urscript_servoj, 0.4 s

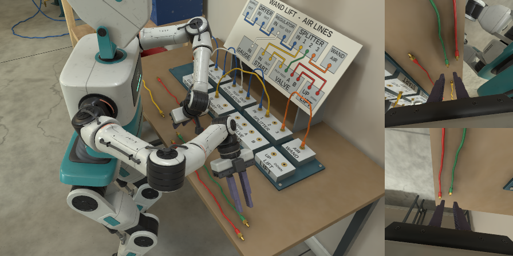R joints 104 45 -114 111 -114 95 -52, 498 -329 879, 28 -51 -82, 88 48 0, 27. L joints 105 -3 -110 96 -58 99 30, 280 54 879, -28 50 -82, -87 -49 0, 27. Torso joints 299. Base. Camera 344 -983 1783, -1 75 -67, 100 2 0
servoj([1.8212, 0.7787, -1.9927, 1.9292, -1.9852, 1.6502, -0.9162]) # right
rq_move(202) # right
servoj([1.8282, -0.0532, -1.9172, 1.6703, -1.0135, 1.7220, 0.5323]) # left
rq_move(201) # left
set_torso([0.299])
set_base([0.000, 0.000, 0.0000])

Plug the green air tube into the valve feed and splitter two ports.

servoj([1.7796, 0.7663, -2.0073, 1.9129, -2.0169, 1.6223, -0.8945]) # right
servoj([1.7903, -0.0635, -1.9487, 1.6587, -1.0496, 1.6917, 0.5292]) # left
set_base([0.000, 0.000, -0.0001])
